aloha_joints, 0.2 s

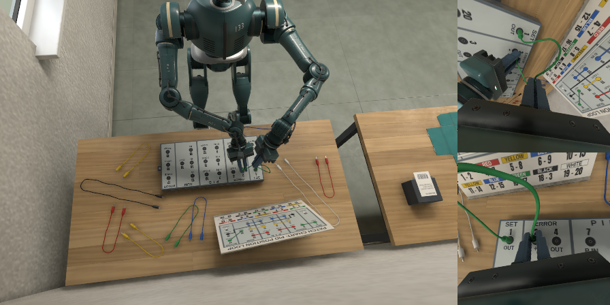R joints 73 7 -91 70 40 -61 65, 620 44 71, 62 14 -77, 21 -98 0, 11. L joints 85 28 -82 72 88 -62 139, 637 82 192, 36 -41 -84, 93 17 31, 3. Torso joints 371. Base. Camera 948 -109 1243, -33 8 -94, 11 99 4
[1.492, 0.492, -1.431, 1.260, 1.528, -1.079, 2.419, 0.03, 1.281, 0.114, -1.581, 1.226, 0.694, -1.061, 1.130, 0.10, 0.371, 0.000, 0.000, 0.000]

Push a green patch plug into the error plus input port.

[1.492, 0.490, -1.431, 1.257, 1.529, -1.080, 2.417, 0.05, 1.272, 0.113, -1.584, 1.219, 0.690, -1.052, 1.130, 0.00, 0.371, 0.000, 0.000, 0.000]
